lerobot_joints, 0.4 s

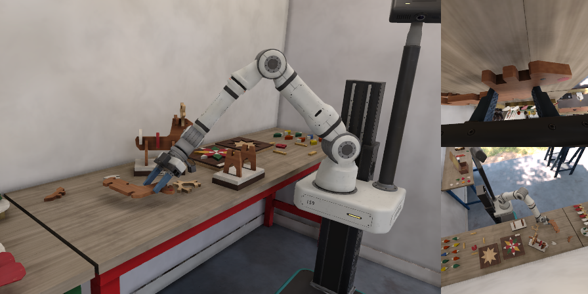R joints 49 41 101 95 28 54, 580 -443 63, 73 -13 -67, 16 99 -1, 51. Torso joints 434. Base. Camera 1272 358 490, -77 -58 -26, -61 79 5
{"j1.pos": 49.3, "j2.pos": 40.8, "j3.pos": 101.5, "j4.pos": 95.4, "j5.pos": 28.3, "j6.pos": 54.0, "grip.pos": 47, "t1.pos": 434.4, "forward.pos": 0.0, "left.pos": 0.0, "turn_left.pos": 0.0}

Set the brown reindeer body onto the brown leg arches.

{"j1.pos": 47.7, "j2.pos": 33.4, "j3.pos": 104.9, "j4.pos": 77.1, "j5.pos": 25.2, "j6.pos": 62.6, "grip.pos": 38, "t1.pos": 434.5, "forward.pos": -0.1, "left.pos": 0.0, "turn_left.pos": 0.0}
